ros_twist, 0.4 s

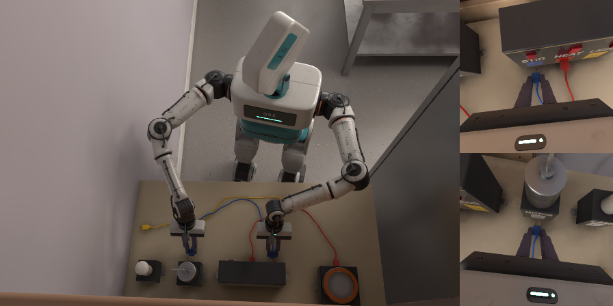R 674 -199 41, 42 9 -90, 20 -98 0, 21. L 605 121 42, 41 9 -91, 22 -98 0, 21. Base. Camera 866 104 1594, -38 -15 -91, -25 97 -6

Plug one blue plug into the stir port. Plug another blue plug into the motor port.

right_twist: {linear: {x: 0.042, y: 0.007, z: -0.001}, angular: {x: -0.01, y: -0.02, z: 0.00}}
right_gripper: {position: 0.000}
left_twist: {linear: {x: 0.044, y: 0.008, z: 0.001}, angular: {x: -0.01, y: -0.03, z: 0.00}}
left_gripper: {position: 0.000}
cmd_vel: {linear: {x: 0.000, y: 0.000}, angular: {z: 0.000}}
